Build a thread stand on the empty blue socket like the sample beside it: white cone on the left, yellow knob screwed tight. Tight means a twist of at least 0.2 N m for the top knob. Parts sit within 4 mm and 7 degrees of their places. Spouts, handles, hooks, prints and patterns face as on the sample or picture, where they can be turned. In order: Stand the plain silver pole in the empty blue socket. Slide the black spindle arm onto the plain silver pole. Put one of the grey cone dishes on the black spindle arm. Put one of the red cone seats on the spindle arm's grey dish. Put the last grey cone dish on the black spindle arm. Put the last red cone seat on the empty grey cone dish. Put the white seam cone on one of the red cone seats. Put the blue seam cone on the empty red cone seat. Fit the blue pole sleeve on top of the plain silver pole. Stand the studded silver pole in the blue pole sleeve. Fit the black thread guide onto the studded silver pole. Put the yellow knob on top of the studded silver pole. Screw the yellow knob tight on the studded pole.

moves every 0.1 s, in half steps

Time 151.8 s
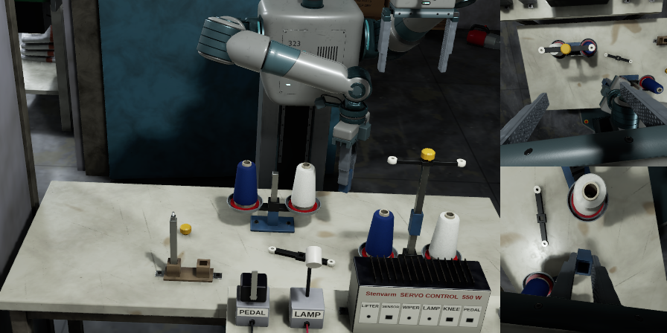C530 R567746663500600500547500588024e485660680 L594662640500600500400500493128e633630707

R406408531501472501500
R399422532501470501500e401466533
R388448534501466501500e391482534
R379472536501462501500e384498535
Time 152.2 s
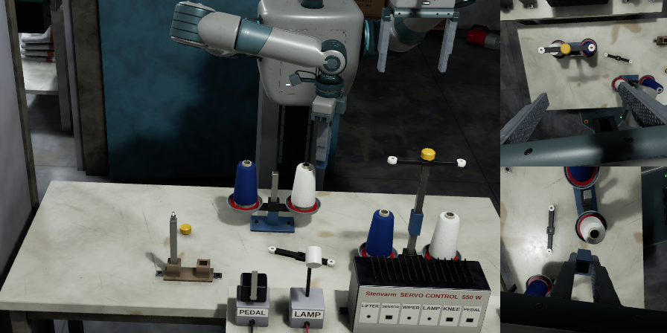C530 R551733668500600500531500595024e468653686 L594662640500600500400500493128e632630707

R375494538500460500500e376514536
R378508538500462500500
R396522532501468501500
R421534526501476501500
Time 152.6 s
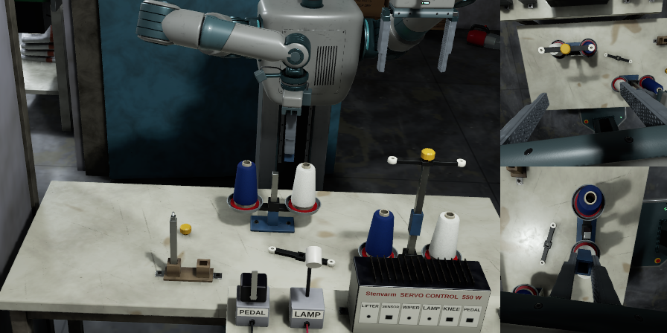C530 R531733674501600499509500600024e448656692 L594662640500600500400500493128e633630707

R452542516501484501500
R478542509
R496530504
hold
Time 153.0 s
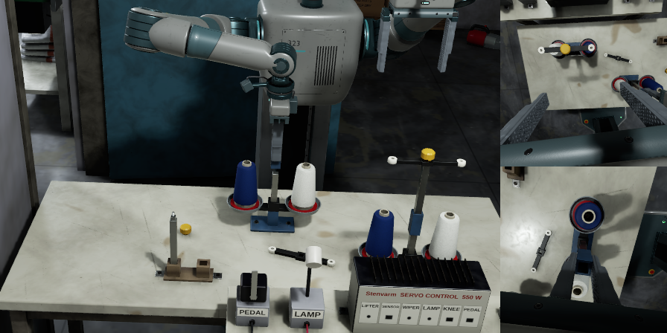C530 R524740676500600500502500600024e442661693 L594662640500600500400500493128e633630707

R501502501
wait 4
R503498503
hold
hold
hold
